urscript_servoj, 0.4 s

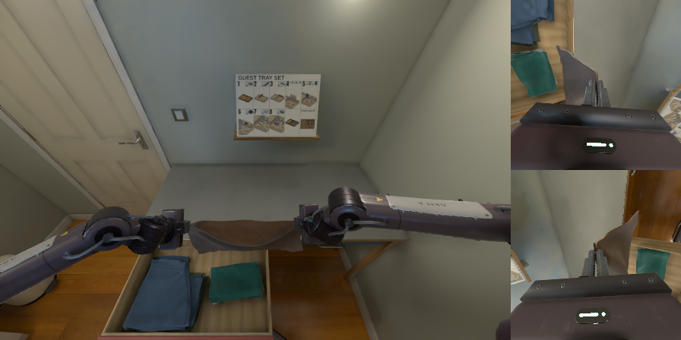R joints 85 54 -107 127 -57 -47 59, 465 -164 1100, 58 3 -81, -81 -4 -58, 4. L joints 16 73 -35 132 -51 -45 28, 446 245 1100, 58 -4 -81, 81 4 58, 3. Torso joints 937. Base. Head 0 43. Camera 138 1 1654, 73 0 -68, 0 -100 0
servoj([1.4878, 0.9507, -1.8625, 2.2187, -0.9891, -0.8199, 1.0253]) # right
rq_move(246) # right
servoj([0.2760, 1.2690, -0.6169, 2.2965, -0.8907, -0.7935, 0.4954]) # left
rq_move(249) # left
set_torso([0.937])
set_base([0.000, 0.000, 0.0000])
set_head([0.0012, 0.7500])

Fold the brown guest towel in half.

servoj([1.4747, 1.1123, -1.8977, 2.2359, -0.8043, -0.8401, 0.8246]) # right
rq_move(255) # right
servoj([0.3241, 1.1371, -0.6524, 2.2412, -0.8705, -0.8646, 0.3856]) # left
rq_move(255) # left
set_base([0.000, 0.000, 0.0003])
